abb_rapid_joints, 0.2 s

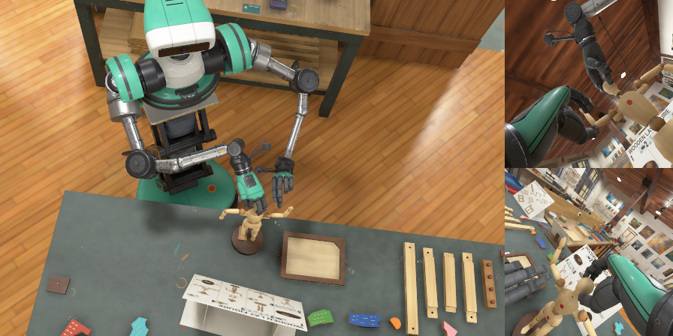R joints 74 10 -62 92 19 -90 62, 573 52 1238, 34 1 -94, 94 -1 34, 29, tips 16 23 124, 24 67 125, 7 67 125, -10 42 56, -22 41 51. L joints 56 55 -87 93 -106 -59 156, 570 146 1181, 90 -43 0, 11 23 -97, 33, tips 15 -23 124, 24 -71 126, 7 -71 126, -10 -40 66, -21 -39 59. Torso joints 405. Base. Camera 1106 -412 2926, -35 27 -90, 42 90 11
T_ROB_R: MoveAbsJ [73.8,10.1,-62.0,91.5,19.3,-90.5,61.7], vmax, fine, tool0;
T_ROB_R: g_MoveTo 28.8;
T_ROB_R: Set_thumb [16.1,23.0,124.3];
T_ROB_R: Set_index [24.2,66.9,125.3];
T_ROB_R: Set_middle [6.8,66.7,125.2];
T_ROB_R: Set_ring [-10.0,42.4,56.1];
T_ROB_R: Set_little [-21.8,41.4,51.0];
T_ROB_L: MoveAbsJ [56.4,55.2,-86.7,93.1,-106.4,-59.1,155.6], vmax, fine, tool0;
T_ROB_L: g_MoveTo 32.9;
T_ROB_L: Set_thumb [14.8,-22.8,124.5];
T_ROB_L: Set_index [24.1,-70.7,126.0];
T_ROB_L: Set_middle [6.5,-70.7,125.7];
T_ROB_L: Set_ring [-9.8,-40.1,66.1];
T_ROB_L: Set_little [-21.3,-39.2,59.2];
Set_torso [405.1];
Set_base [0.0,0.0,0.0];

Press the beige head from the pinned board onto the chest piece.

T_ROB_R: MoveAbsJ [73.6,10.1,-62.3,91.8,19.0,-90.5,61.8], vmax, fine, tool0;
T_ROB_R: g_MoveTo 14.2;
T_ROB_R: Set_thumb [18.4,53.5,113.6];
T_ROB_R: Set_index [21.8,51.3,120.4];
T_ROB_R: Set_middle [5.4,52.9,119.3];
T_ROB_R: Set_ring [-10.1,42.6,56.0];
T_ROB_R: Set_little [-21.1,40.6,51.8];
T_ROB_L: g_MoveTo 32.7;
T_ROB_L: Set_thumb [14.9,-22.6,124.5];
T_ROB_L: Set_index [24.1,-70.8,126.0];
T_ROB_L: Set_middle [6.5,-70.8,125.7];
T_ROB_L: Set_ring [-9.8,-40.2,65.5];
T_ROB_L: Set_little [-21.1,-39.3,59.2];
